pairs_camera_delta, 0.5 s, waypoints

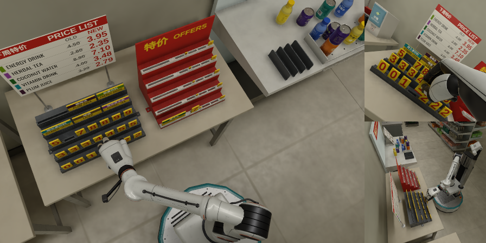R -321 133 1258, -31 0 95, -45 -88 -14, 0, tips 26 75 169, 31 96 182, 5 90 183, -13 47 95, -28 47 89. Base. Camera 1353, 9 -36 -93

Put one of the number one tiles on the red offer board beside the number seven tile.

position x=+98 y=-56 z=-5 rotation rx=-0.1 ry=-0.4 rz=-1.6 thumb thumb_x=-2 thumb_y=+12 thumb_z=-5 index index_x=+0 index_y=-6 index_z=-1 middle middle_x=+0 middle_y=-6 middle_z=-2 ring ring_x=-1 ring_y=+0 ring_z=+0 little little_x=+1 little_y=+0 little_z=+0 | base forward=+0 left=+0 turn_left=+0.0
